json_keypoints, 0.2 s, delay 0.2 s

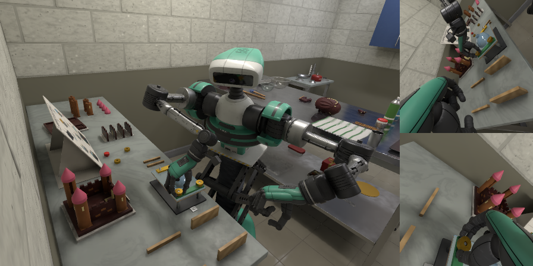R 494 51 89, 0 -1 -100, 89 -45 1, 23, tips 14 28 125, 24 65 126, 7 67 127, -10 40 66, -22 39 60. L 519 366 187, 39 -13 -91, -4 99 -16, 16, tips 17 -26 107, 17 -69 108, 6 -44 74, -10 -40 66, -21 -39 60. Base. Camera 987 483 658, -72 -53 -45, -61 79 7
{"right": {"points": [493.3, 52.5, 209.2, 474.4, 60.7, 89.0, 512.9, 41.4, 89.4], "thumb": [14.2, 27.6, 125.4], "index": [24.3, 64.5, 126.0], "middle": [6.7, 66.9, 127.1], "ring": [-10.3, 40.5, 66.0], "little": [-21.7, 38.7, 59.7]}, "left": {"points": [471.7, 381.7, 296.4, 518.1, 383.3, 184.4, 519.7, 348.2, 190.2], "thumb": [17.0, -25.6, 106.6], "index": [17.0, -68.7, 108.0], "middle": [6.4, -43.7, 74.3], "ring": [-10.0, -39.9, 65.8], "little": [-21.1, -38.8, 59.7]}, "base": [0.0, 0.0, 0.000]}

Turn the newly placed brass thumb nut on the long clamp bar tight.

{"right": {"points": [492.3, 53.3, 208.3, 481.5, 58.0, 88.2, 503.5, 45.9, 88.4], "thumb": [20.5, 70.1, 102.4], "index": [20.6, 44.3, 116.6], "middle": [4.7, 42.8, 113.4], "ring": [-10.3, 40.6, 60.9], "little": [-20.3, 39.5, 55.1]}, "left": {"points": [471.4, 382.1, 296.3, 518.0, 383.7, 184.3, 519.5, 348.7, 190.1], "thumb": [16.9, -24.8, 106.7], "index": [16.7, -68.7, 107.9], "middle": [6.4, -43.8, 74.4], "ring": [-10.1, -39.6, 65.5], "little": [-21.4, -39.2, 59.1]}, "base": [-0.1, 0.0, 0.000]}
